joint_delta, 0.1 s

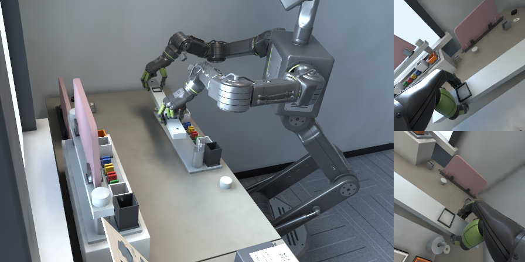R joints 57 35 -49 102 45 -83 33, 553 -142 147, 1 0 -100, 96 28 1, 42, tips 15 18 124, 23 75 126, 6 75 125, -10 43 56, -22 42 51. L joints 99 35 -105 119 54 -86 104, 475 121 144, 1 1 -100, -96 -27 -1, 42, tips 15 -17 124, 23 -74 125, 6 -74 125, -10 -43 56, -22 -42 51. Torso joints 357. Base. Camera 508 1351 879, -9 -84 -53, -99 4 10

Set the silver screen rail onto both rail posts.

R509498502575519445535485t503536489i498481496m500482495r500500500l500500500 L529542513604536436554486t503465489i498519496m499519494r500500500l501500500 B500500500
